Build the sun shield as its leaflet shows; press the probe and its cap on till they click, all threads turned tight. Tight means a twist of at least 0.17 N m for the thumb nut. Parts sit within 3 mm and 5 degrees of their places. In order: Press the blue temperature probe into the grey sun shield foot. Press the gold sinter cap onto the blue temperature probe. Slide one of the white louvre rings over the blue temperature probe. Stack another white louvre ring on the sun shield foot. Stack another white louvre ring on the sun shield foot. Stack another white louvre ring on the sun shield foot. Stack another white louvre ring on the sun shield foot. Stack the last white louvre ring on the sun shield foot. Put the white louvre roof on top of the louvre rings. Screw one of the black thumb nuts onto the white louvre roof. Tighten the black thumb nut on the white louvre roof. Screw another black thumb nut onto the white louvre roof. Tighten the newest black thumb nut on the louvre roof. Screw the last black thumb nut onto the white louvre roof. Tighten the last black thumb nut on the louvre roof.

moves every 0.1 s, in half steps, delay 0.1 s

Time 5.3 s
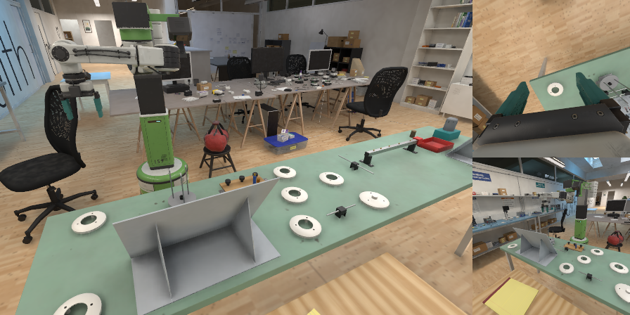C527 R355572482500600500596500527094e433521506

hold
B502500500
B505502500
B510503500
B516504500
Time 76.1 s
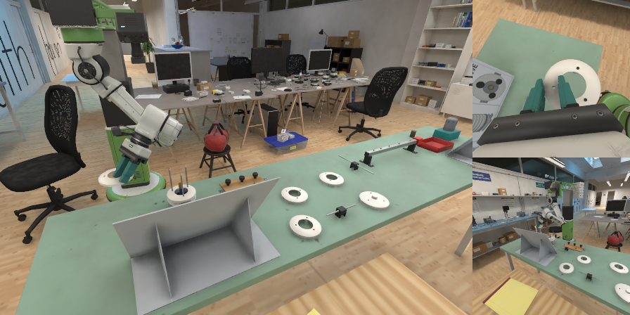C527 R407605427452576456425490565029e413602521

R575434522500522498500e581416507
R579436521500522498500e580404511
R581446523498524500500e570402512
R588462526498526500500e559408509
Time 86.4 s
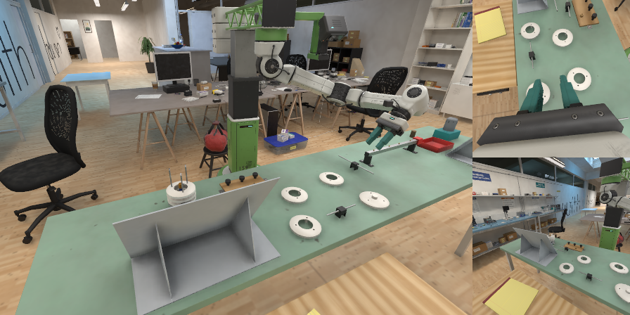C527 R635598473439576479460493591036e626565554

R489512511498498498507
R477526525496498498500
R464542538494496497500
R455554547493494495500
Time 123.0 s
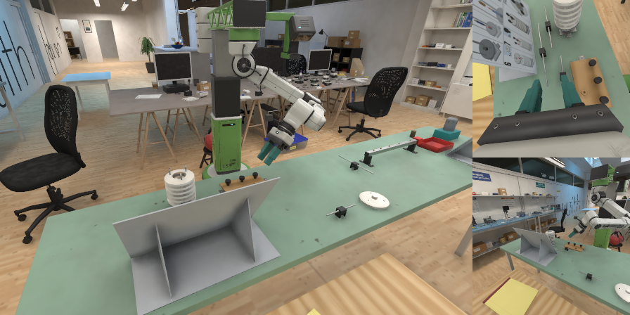C527 R531610458443575466453504588040e590578556

R612522495502468500500e500504550
R610520495500468500500e499504544
R610520495500468500500e498502538
R612520495502468500500
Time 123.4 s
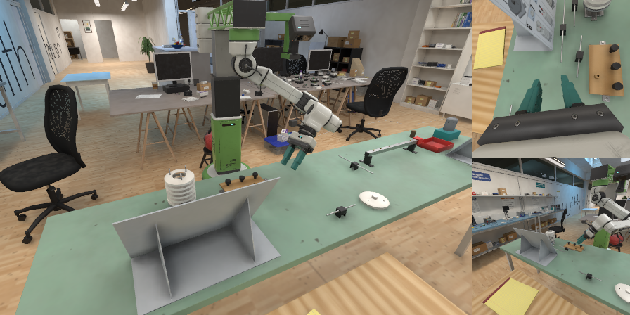C527 R556614457453575455433503574040e590579566

R612522495502468500500
R610522495500468500500
R610520495500468500500e500498514
R612520497502468500500e503494508
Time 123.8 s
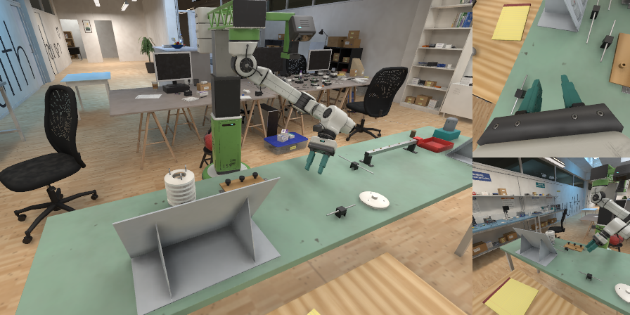C527 R580619456464576445417502556040e589579570

R612522497502468500500e502496502
R610522495500466500500e502498496
R612520497500466500500e503496492
R612520497500468500500e504494483
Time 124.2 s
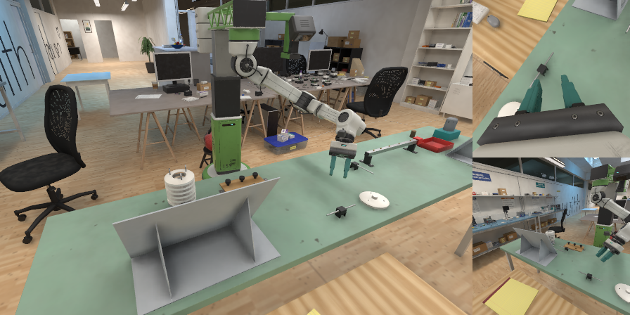C527 R605624455478576439406500535040e590579569

R612520497500468500500e505494477
R610522497502468500500e507492471
R610522497502468500500e506490465
R602530496500470500500e503494459
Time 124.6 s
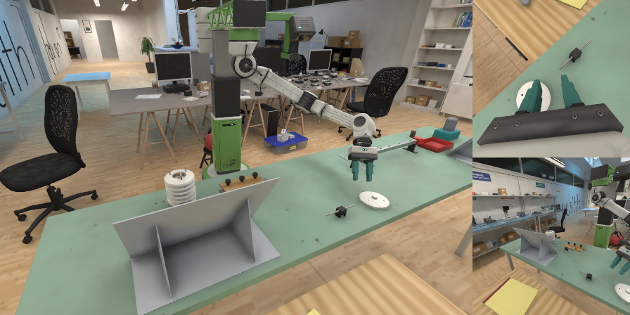C527 R629629455492576436401499512040e591577562

R586540498500474498500
R554542498500484498500
R522538498
R504524498
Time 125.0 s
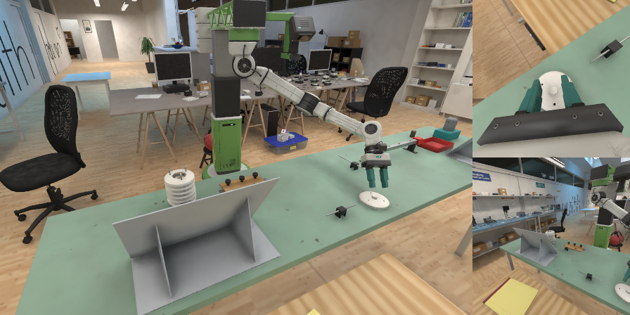C527 R642637454500576435400499499040e590578555

hold
hold
R500500500502498500500
hold
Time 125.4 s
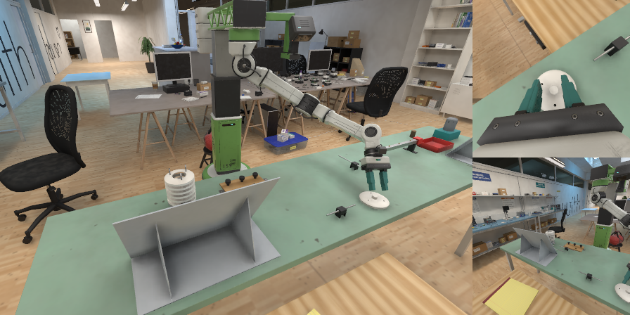C527 R642639454500577436400500499040e590579554

R500508500
R498522502
R498534502
R498536500
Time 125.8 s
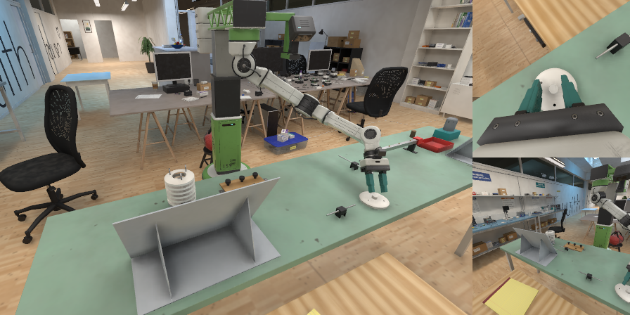C527 R642643454501577436400500499040e588580553

R498528500
R500514500
hold
hold
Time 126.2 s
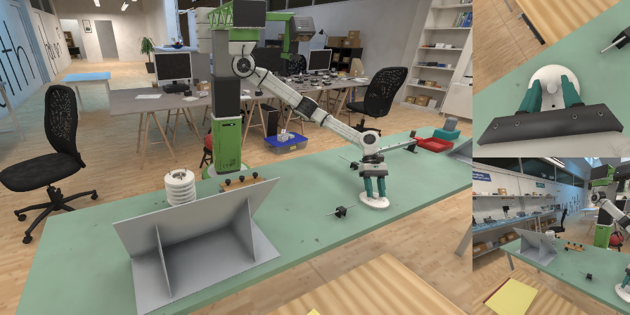C527 R642647454501577436400500499040e587582551

R498498500500500500460
hold
hold
R500500500
hold
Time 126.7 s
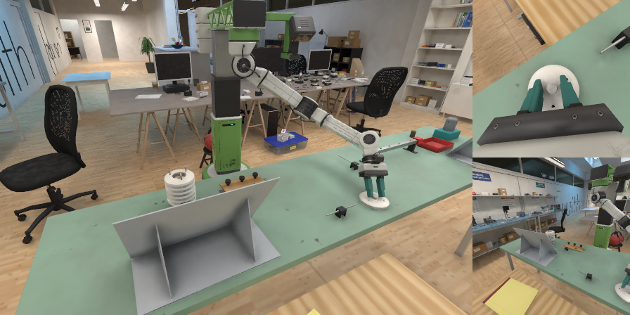C527 R642647454501577436400500499026e587582551

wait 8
R498500500
hold
hold
hold
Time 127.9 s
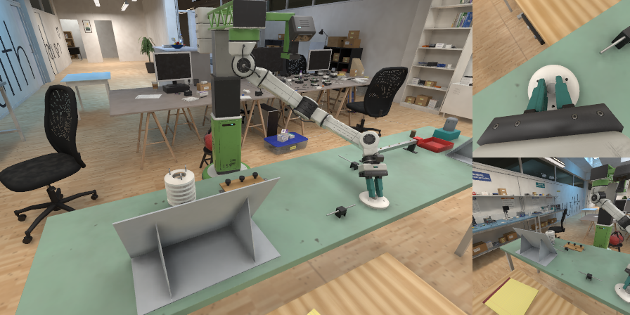C527 R641647454501577436400500499020e587582551

R500480500
R498456500
R490428501500504500500e520470534
R474412499500512500500e521464540
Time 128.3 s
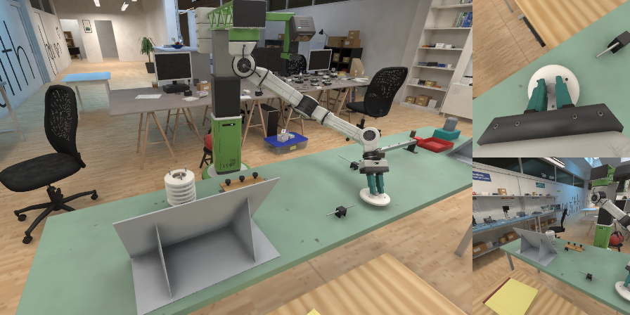C527 R641638454500577436400500500020e589579555

R441422497500522500500e516476536
R413442494500532500500e508490531
R399456493500538500500e503496524
R395462494498540502500e502496514
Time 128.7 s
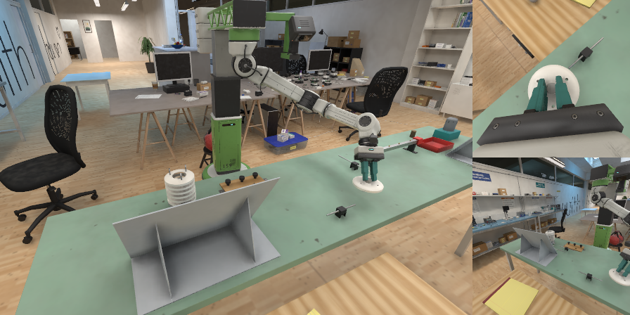C527 R624625453488577437402501520020e592575563

R395466494500540502500
R395464494500540502500
R393464494500540502500
R393464496500540502500e505492491
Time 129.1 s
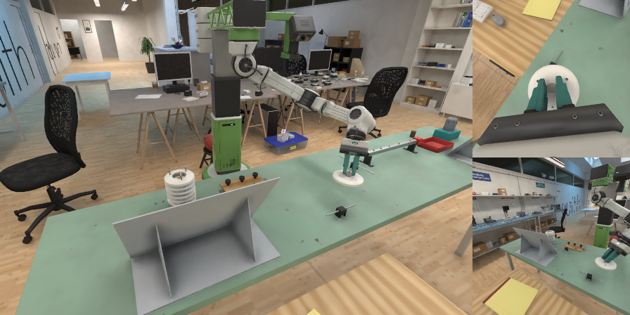C527 R602617453470577444412500548020e592575563

R395464496500540500500e507488487
R397464496500540500500e506490479
R395464496500540502500e503490473
R395464496500538502500e503490472
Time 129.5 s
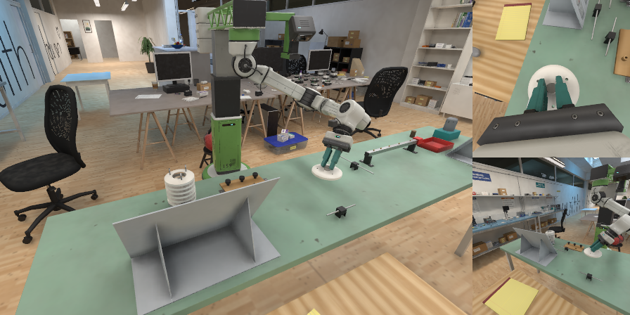C527 R579610452455577455430500571020e593572560

R397466496500538500500e504488465
R397466498500538502500e503488457
R399464497500538502500e501486454
R399464499500540500500e498484448
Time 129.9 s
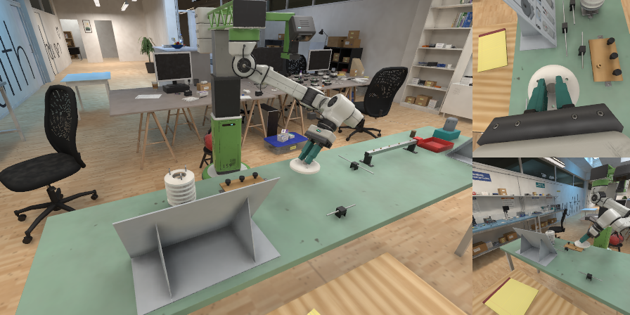C527 R557602452444577470452500588020e594570551

R401466499500540500500e495486442
R401464497500538502500e493486438
R401464497500538502500e490480433
R399464499500538500500e486480429
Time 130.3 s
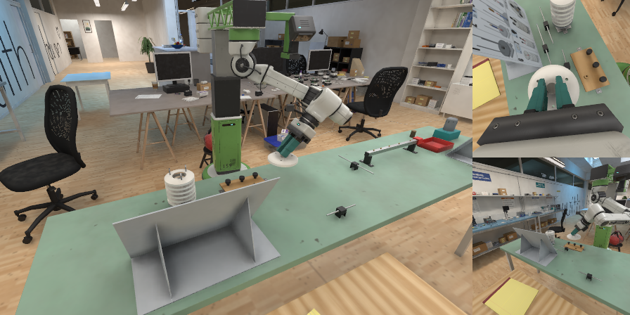C527 R535595451437577488480499598020e592566537

R401466499500538500500e481480426
R401466499500538500500e475480422
R403466499500538500500e469476419
R403468499500538502500e462478418
